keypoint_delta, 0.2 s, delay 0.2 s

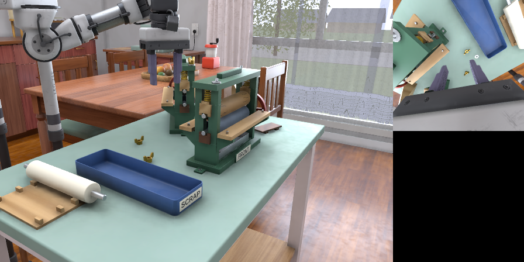R -75 149 811, 0 100 0, -86 0 -50, 52. Base. Camera 1229, 0 33 94, 100 -1 0

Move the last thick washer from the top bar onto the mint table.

R591453476507499483492499519
